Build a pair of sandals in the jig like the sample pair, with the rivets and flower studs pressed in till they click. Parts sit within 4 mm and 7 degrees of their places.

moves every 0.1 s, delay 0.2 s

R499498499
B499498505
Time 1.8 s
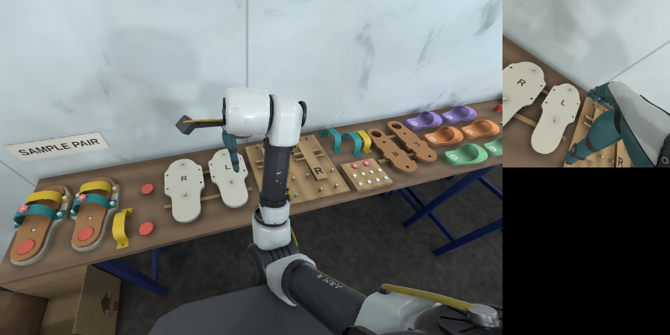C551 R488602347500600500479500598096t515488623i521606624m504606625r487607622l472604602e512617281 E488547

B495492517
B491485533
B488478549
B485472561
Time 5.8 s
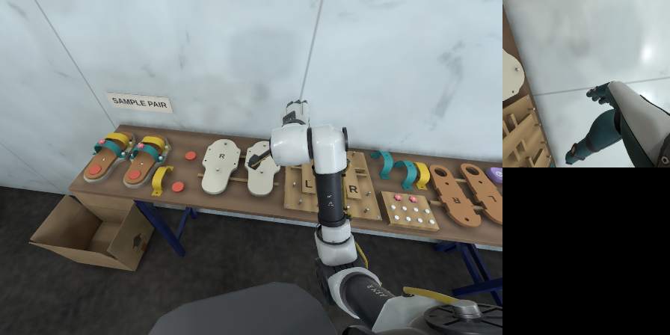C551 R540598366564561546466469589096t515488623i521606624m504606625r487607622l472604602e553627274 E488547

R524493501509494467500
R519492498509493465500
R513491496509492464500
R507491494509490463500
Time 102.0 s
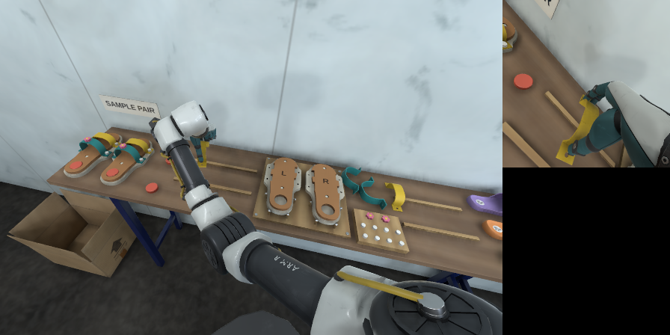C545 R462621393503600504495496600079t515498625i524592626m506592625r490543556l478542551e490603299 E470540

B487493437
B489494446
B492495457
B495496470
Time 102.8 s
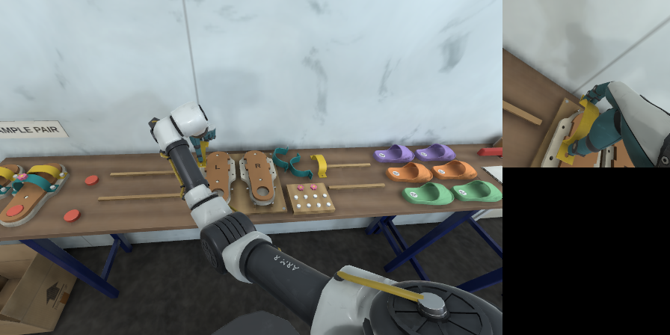C545 R462621393503600504495496600079t515498625i524592626m506592625r490543556l478542551e493603299 E470540

hold
hold
Rt501513501i499493500m500494499
hold
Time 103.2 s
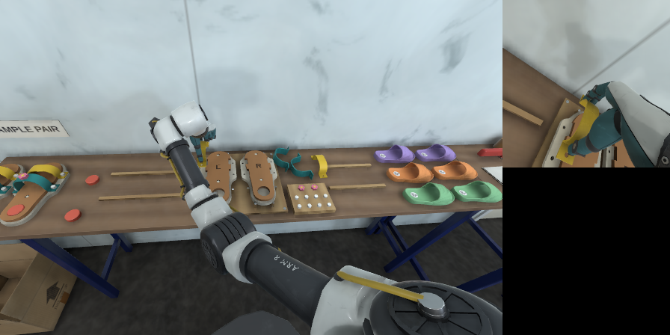C545 R462621393504600504495496600079t515498625i524592626m506592625r490543556l478542551e493603299 E470540

hold
hold
R500491499500499500500
R501486498500496500500
R502488498501491499500
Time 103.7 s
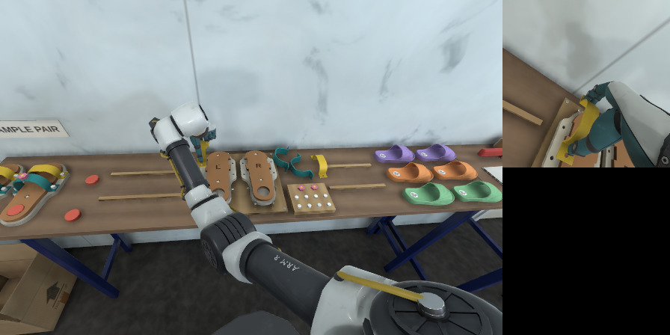C545 R462621393504600504495496600079t515498625i523592626m506592625r490543556l478542551e493603299 E470540

R504496498501485498500
R505500499501482499500
R505501499501482499500
R504502498501482499500
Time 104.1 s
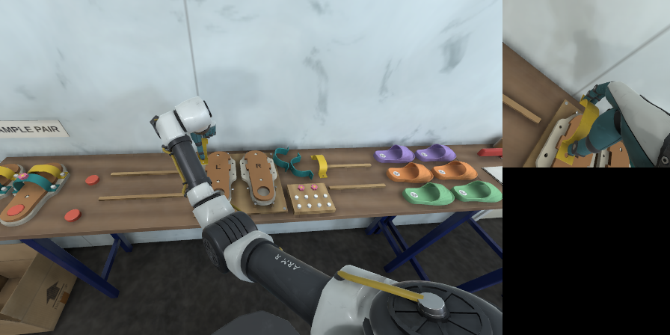C545 R464618393504600506476495597079t515498625i523592626m506592625r490543556l478542551e496604300 E470540

R505501498501481498500
R505501498501481498500
R505501498501482499500
R504501498501482499500
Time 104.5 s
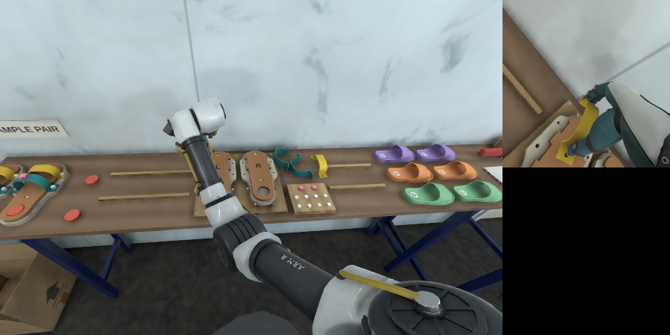C545 R466619393505600509451495587079t515498625i523592626m506592625r490543556l478542551e501607301 E470540

R505501498501481499500
R504501498501481499500
R505501498501482499500
R505501498501482498500
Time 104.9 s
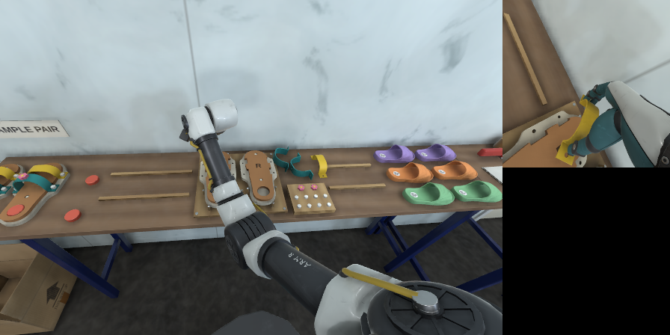C545 R467620392504599511432495573079t515498625i523592626m506592625r490543556l478542551e507608304 E470540

R505501498501482498500
R504501498501482499500
R504501498501481499500
R505501498501481499500
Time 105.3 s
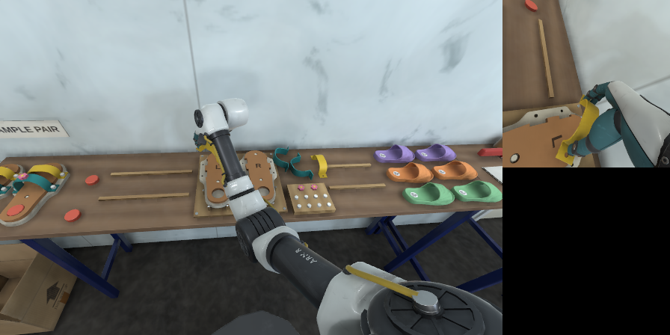C545 R470622392503599514413496550079t515498625i523592626m506592625r490543556l478542551e512607307 E470540

R505501499501482499500t499513501
R505501498501482499500
R505501498501482498500
R505501498501482498500
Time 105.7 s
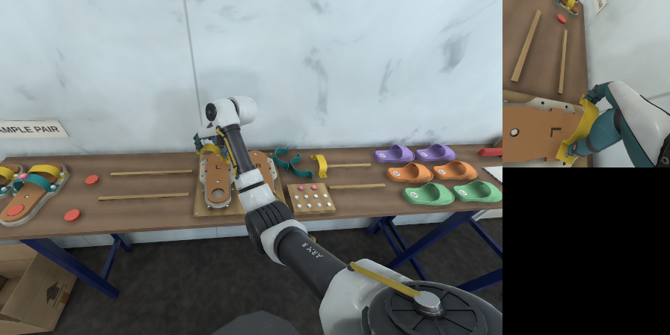C545 R472623392501599516403497524079t515498625i523592626m506592625r490543556l478542551e516605311 E470540

R505501498501482499500
R504502498501482499500
R504503499500484499500
R503507499500490499500
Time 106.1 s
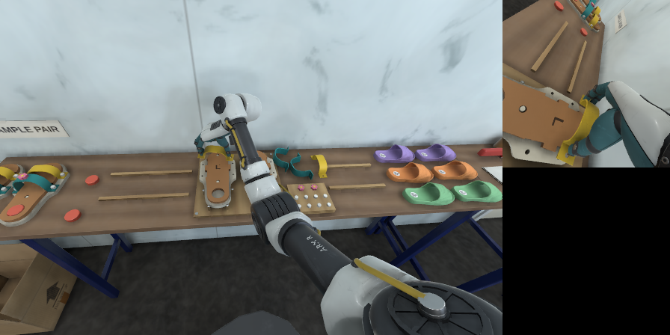C545 R473624392499599517400498502079t514498625i523592626m506592625r490543556l478542551e518601315 E470540

R501510498500495499500
R499508497
R499502498t501514502i500494501
hold
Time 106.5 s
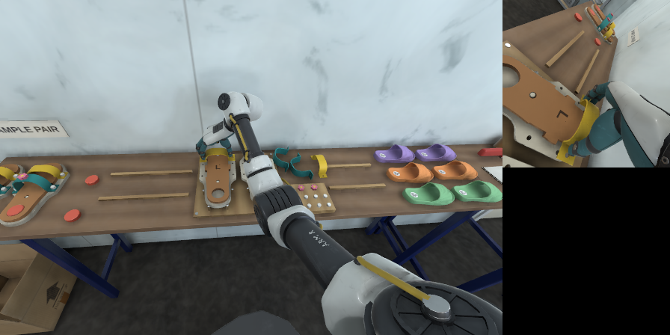C545 R474628391498599517401500488079t514498625i523592626m506592625r490543556l478542551e519600316 E470540

hold
hold
R501500499501501501500t501510501i499495500m500495500
R502501500502501501500t501508501m500496500
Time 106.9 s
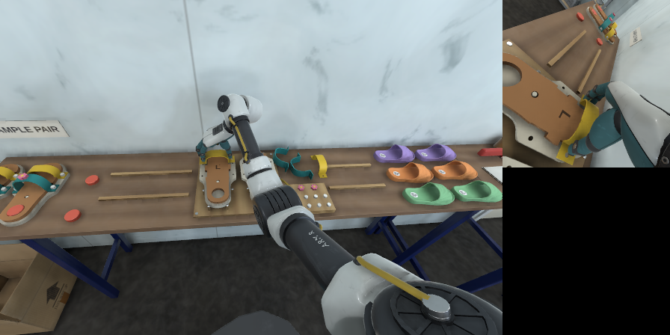C545 R474629392498599517401500488079t515498625i523592626m506592625r490543556l478542551e519600316 E470540

R501503499t501507501i500496500m500497500
R500503499t500506500i500497500
R500503497t500505500m500498500
R500500496r500499501l500499500
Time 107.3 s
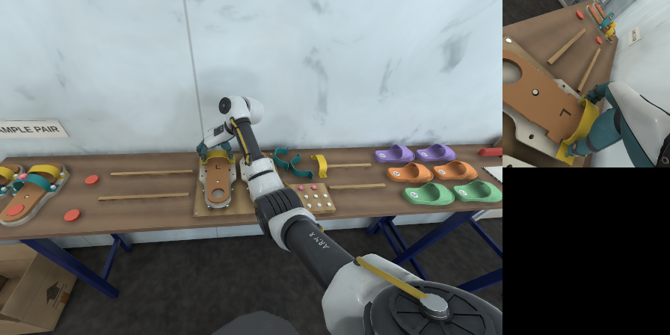C545 R475630392497598518401499489079t515498625i523592626m506592625r490543556l478542551e520601315 E470540

R500499498496500499500i500498500l501499501
R499499501491500499500r500499502
R499499503488500499500t500505501
R499500503489500499500m500498500l500500501
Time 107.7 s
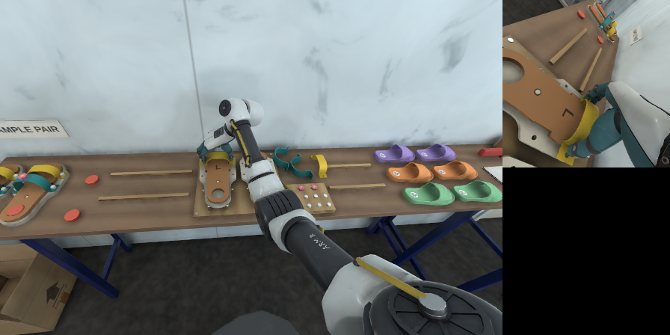C545 R475631392498599512401499489080t515497625i523593625m506592625r490542557l478541552e519598317 E470540

R500502501493500499500
R500503500t500506501i500496501m500497500
hold
hold
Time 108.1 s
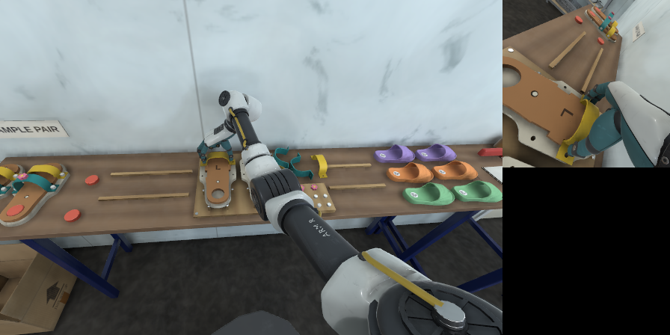C545 R475633392499600501401499489080t515497625i523593625m506592625r490542558l478541553e517590321 E470540

hold
hold
Rt500503500i500498500m500499500
Rt500501500i500501500m500501500
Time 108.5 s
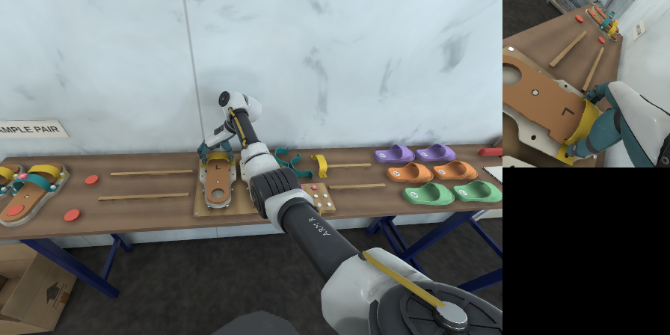C545 R475633393499600501401499489080t515497625i523592626m507592625r490542558l478541553e516590321 E470540

Rt500498500i500502500m500502500
Rt500496500i500504500m500504500
Rt500494499i500507500m500510500r500500502l500500501
Rt500496499i500507500m500508500l500500503
Rt500499500r500497504l501498505
Rr500498504
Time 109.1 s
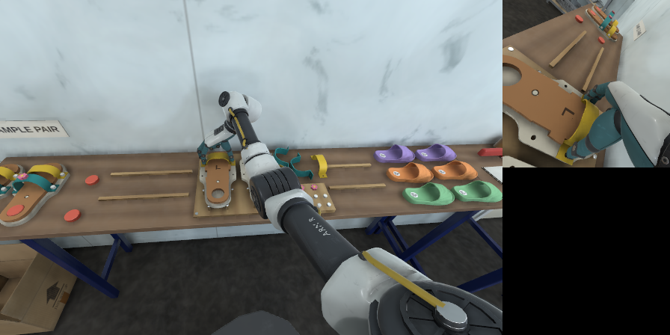C545 R475633393499600501401499489092t515492624i524599626m507599625r490542559l478541553e516590321 E470540

Rr500498504l500500502
Rl500500502
Ri500501500r500500502
Rr500500502
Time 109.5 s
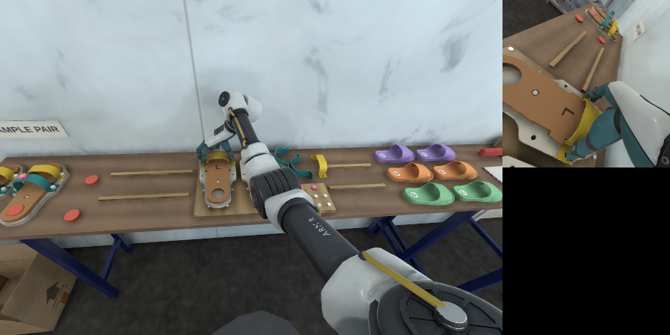C545 R475633393499600501401499489095t515492624i524602626m507602625r490540564l478540558e516590321 E470540

hold
R500496498r500501501
R500487498
R502477498t500497499i500503499m500503500
R508470499500503500500
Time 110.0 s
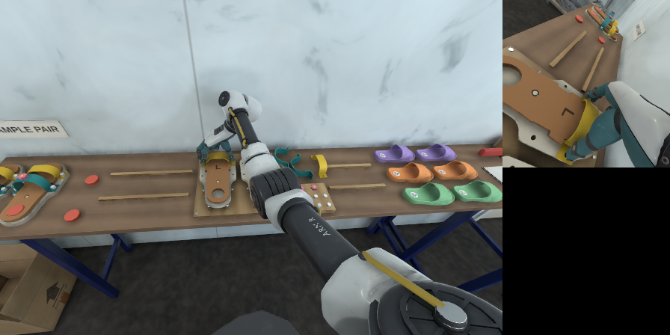C545 R475630392499600501401499489095t515492624i523601626m507602625r490540566l479540559e517590321 E470540

R516470500500506500500
R527479502500512500500
R534490502500517500500
R540498503499519500500
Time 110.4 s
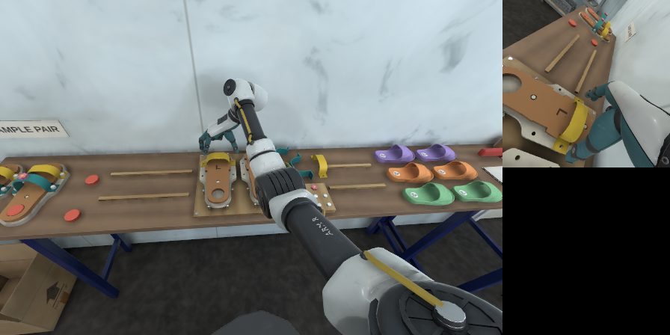C545 R481621393499600502400499498096t515489623i523603625m507605625r490540566l479540559e522592321 E470540

R542500503500519500500
R542502503500519500500
R541503503500520500500
R542502503499520500500
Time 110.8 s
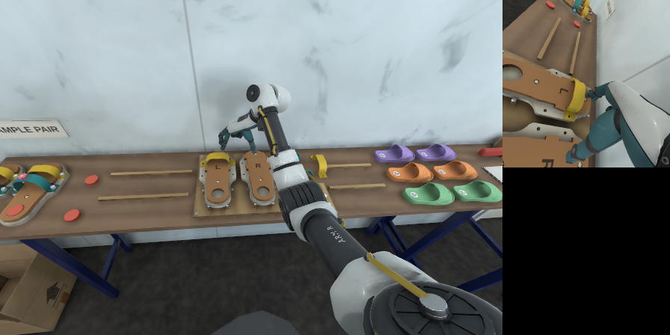C545 R498621395499600502403499526096t515489623i523603625m507605625r490540566l479540559e536601318 E470540

R543502504500519500500
R543502504500519500500
R542502503500520500500
R542502503500520500500
